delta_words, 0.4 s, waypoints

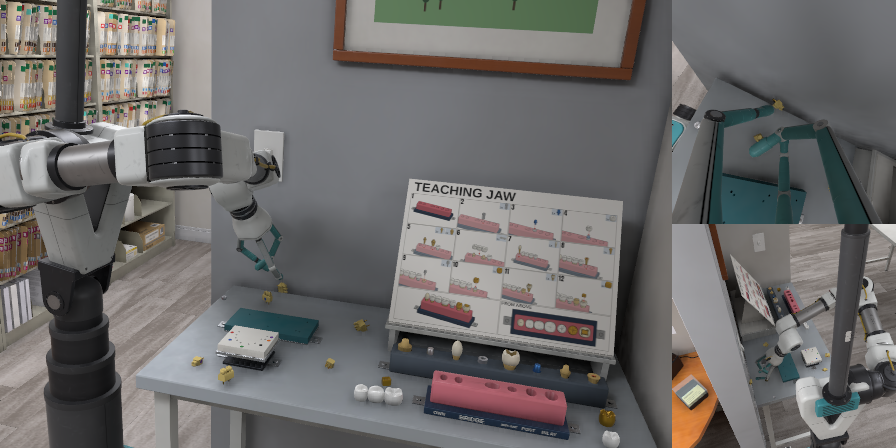R -109 503 1320, 31 80 51, 94 -16 -31, 46, tips 0 -24 199, -34 -20 146, -21 12 199. Camera 579, 2 28 96, 100 -6 0

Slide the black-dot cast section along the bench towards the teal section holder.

R right 8 down 27 away 24 tipnear 3 ccw 20 tipright 13 open 1t500500500i500500500m501500500
